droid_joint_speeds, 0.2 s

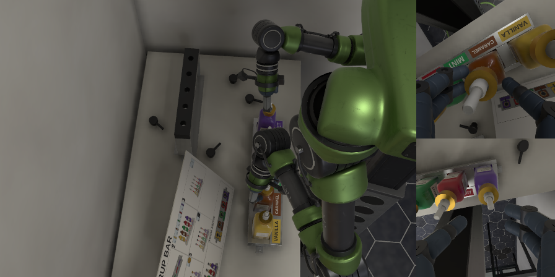R joints -17 -29 137 40 -105 115, 218 -111 279, -16 -6 -99, 12 -99 5, 47, tips 0 -33 145, 12 32 147, -12 32 147. L joints -51 -35 126 -25 -112 -70, 162 142 191, -20 -8 -98, 38 91 -15, 42, tips 0 29 145, 12 -29 147, -12 -30 146. Torso joints 837. Base. Camera 176 617 1548, 13 -39 -91, -96 -29 -1

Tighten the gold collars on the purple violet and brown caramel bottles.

[-0.24, 0.24, -0.55, -0.14, -0.33, -0.39, 0.63, 0.000, 0.000, 0.000, 0.000, 0.000, 0.000, 0.000, 0.000, 0.000, -0.01, 0.00, 0.00, 0.00, 0.00, 0.01, 0.67, 0.000, 0.000, 0.000, 0.000, 0.000, 0.000, 0.000, 0.000, 0.000, 0.000, 0.000, 0.000, 0.00]
